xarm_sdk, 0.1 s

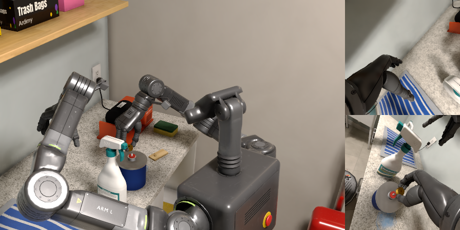R 457 -51 1040, 0 0 -100, 17 99 0, 18, tips 15 30 124, 24 63 125, 7 64 125, -10 42 56, -22 42 51. L 496 191 1170, 0 0 -100, -100 0 0, 96, tips 15 12 123, 21 -106 124, 4 -106 125, -13 -107 122, -28 -104 102. Base. Camera -387 833 1831, 53 -70 -48, -78 -62 5
right.set_servo_cartesian([457.0, -50.7, 1040.1, 179.8, -0.2, 170.2])
right.set_gripper_position(162)
right.move_thumb(15.1, 30.3, 124.2)
right.move_index(24.3, 63.4, 124.8)
right.move_middle(6.8, 63.8, 125.2)
right.move_ring(-9.8, 42.5, 56.3)
right.move_little(-22.1, 41.9, 50.9)
left.set_servo_cartesian([496.4, 191.3, 1169.6, 179.9, 0.0, -89.9])
left.set_gripper_position(850)
left.move_thumb(15.1, 12.0, 123.1)
left.move_index(21.1, -105.7, 124.2)
left.move_middle(4.0, -106.2, 125.3)
left.move_ring(-12.5, -106.9, 121.5)
left.move_little(-28.1, -104.4, 102.2)
base.move(0.0, 0.0, 0.0)

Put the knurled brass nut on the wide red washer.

right.set_servo_cartesian([455.0, -51.8, 1038.0, 179.8, -0.2, 170.2])
right.set_gripper_position(30)
right.move_thumb(16.3, 48.5, 118.2)
right.move_index(22.8, 55.1, 122.1)
right.move_middle(6.3, 54.0, 121.4)
right.move_ring(-10.0, 41.8, 56.9)
right.move_little(-21.5, 41.1, 51.4)
left.set_servo_cartesian([496.4, 191.5, 1169.5, 179.9, 0.1, -90.0])
